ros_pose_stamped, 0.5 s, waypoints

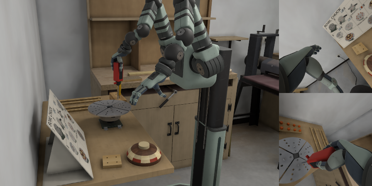R 410 -176 324, 1 0 -100, 50 -86 0, 36, tips 12 15 104, 18 63 105, 3 64 105, -11 64 103. L 416 352 318, -1 1 -100, -98 -18 0, 81, tips 13 31 88, 18 -110 90, 4 -111 90, -11 -111 88. Base. Camera 734 1201 654, -30 -90 -32, -95 31 1
right_pose: {position: {x: 0.4097, y: -0.1757, z: 0.3240}, orientation: {x: 0.966, y: 0.260, z: 0.004, w: 0.000}}
right_gripper: {position: 0.0363}
right_thumb: {thumb_x: 0.0119, thumb_y: 0.0149, thumb_z: 0.1043}
right_index: {index_x: 0.0177, index_y: 0.0634, index_z: 0.1055}
right_middle: {middle_x: 0.0035, middle_y: 0.0642, middle_z: 0.1046}
right_ring: {ring_x: -0.0107, ring_y: 0.0638, ring_z: 0.1031}
left_pose: {position: {x: 0.4161, y: 0.3521, z: 0.3184}, orientation: {x: -0.768, y: 0.641, z: 0.004, w: 0.000}}
left_gripper: {position: 0.0806}
left_thumb: {thumb_x: 0.0128, thumb_y: 0.0312, thumb_z: 0.0885}
left_index: {index_x: 0.0181, index_y: -0.1103, index_z: 0.0896}
left_middle: {middle_x: 0.0037, middle_y: -0.1111, middle_z: 0.0903}
left_ring: {ring_x: -0.0107, ring_y: -0.1107, ring_z: 0.0882}
base: {forward: 0.0000, left: 0.0000, turn_left: 0.000}

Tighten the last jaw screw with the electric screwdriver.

right_pose: {position: {x: 0.4079, y: -0.1713, z: 0.3070}, orientation: {x: 0.966, y: 0.260, z: -0.003, w: 0.001}}
right_gripper: {position: 0.0211}
right_thumb: {thumb_x: 0.0117, thumb_y: 0.0439, thumb_z: 0.0954}
right_index: {index_x: 0.0174, index_y: 0.0465, index_z: 0.1015}
right_middle: {middle_x: 0.0038, middle_y: 0.0571, middle_z: 0.1024}
right_ring: {ring_x: -0.0103, ring_y: 0.0568, ring_z: 0.1019}
left_pose: {position: {x: 0.4158, y: 0.3523, z: 0.3184}, orientation: {x: -0.768, y: 0.641, z: 0.004, w: 0.001}}
left_thumb: {thumb_x: 0.0128, thumb_y: 0.0314, thumb_z: 0.0884}
left_index: {index_x: 0.0181, index_y: -0.1108, index_z: 0.0898}
left_middle: {middle_x: 0.0037, middle_y: -0.1104, middle_z: 0.0906}
left_ring: {ring_x: -0.0106, ring_y: -0.1109, ring_z: 0.0881}
base: {forward: 0.0001, left: 0.0000, turn_left: 0.000}
